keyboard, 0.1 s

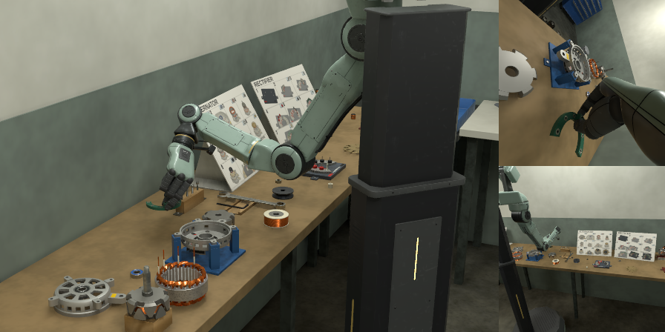R -227 786 2019, -47 87 -15, 26 -2 -97, 0, tips 19 43 148, 22 71 150, 9 54 76, -14 52 68. Base. Camera 884, 0 32 95, 100 0 0

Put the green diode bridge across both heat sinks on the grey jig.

> d10 r4 w20 e4
